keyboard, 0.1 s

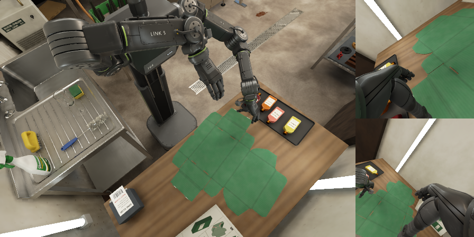R 70 500 359, 0 100 0, 65 0 -76, 81, tips 13 -10 103, 18 89 104, 3 90 105, -11 90 102, -24 88 86. L 293 865 403, -23 97 5, -75 -21 63, 81, tips 13 10 103, 18 -89 104, 3 -90 105, -11 -90 102, -24 -88 86. Base. Camera 945, -9 90 43, 99 10 0

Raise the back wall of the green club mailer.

L> d3 s2 l1
